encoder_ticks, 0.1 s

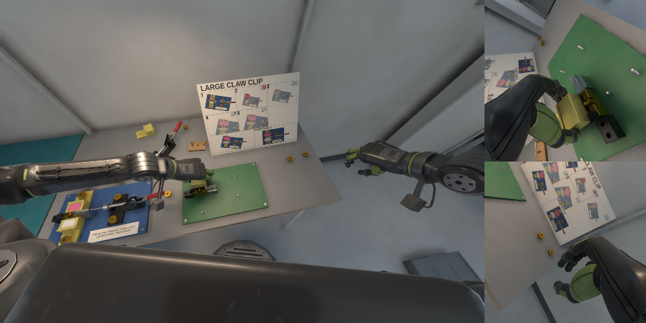R joints 56 97 -71 129 77 -29 -12, 390 -329 178, 28 -9 -96, 69 71 13, 23, tips 15 28 125, 24 66 125, 6 66 125, -10 40 66, -21 39 59. L joints 63 71 -96 128 50 -32 -10, 367 196 60, 29 10 -95, -28 96 1, 49, tips 16 -13 124, 24 -77 125, 6 -77 125, -10 -42 56, -22 -42 51. Torso joints 454. Base. Head 5 56. Camera 92 6 610, 56 5 -83, 9 -100 0
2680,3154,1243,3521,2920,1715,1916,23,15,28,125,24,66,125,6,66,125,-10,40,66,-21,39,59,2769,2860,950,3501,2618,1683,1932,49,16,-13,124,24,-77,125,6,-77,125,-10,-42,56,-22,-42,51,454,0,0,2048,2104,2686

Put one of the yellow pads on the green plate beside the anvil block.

2680,3153,1243,3520,2920,1715,1916,23,15,28,125,24,67,126,6,67,125,-10,40,65,-21,39,59,2750,2863,953,3508,2575,1690,1952,35,16,-27,123,23,-70,125,7,-70,124,-10,-42,56,-21,-42,51,454,0,0,2048,2104,2685
